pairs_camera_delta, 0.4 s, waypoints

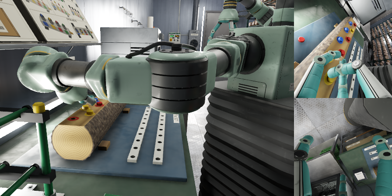R 392 -280 1042, -2 97 26, -88 11 -46, 142, tips 0 -82 147, 71 41 147, -71 41 147. L -186 -10 662, 12 20 97, 25 -95 17, 19, tips 0 -26 111, 12 -7 148, -11 -7 147. Base. Camera 331, 2 -97 -26

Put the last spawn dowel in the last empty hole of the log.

R: position x=+0 y=+0 z=+0 rotation rx=+0.0 ry=+0.0 rz=+0.1 | L: position x=-18 y=+23 z=-66 rotation rx=-13.0 ry=-6.6 rz=-1.4 grip=-16 thumb thumb_x=+0 thumb_y=+0 thumb_z=+0 index index_x=-9 index_y=+0 index_z=-3 middle middle_x=+8 middle_y=+2 middle_z=-4 | base forward=+0 left=+0 turn_left=+0.0
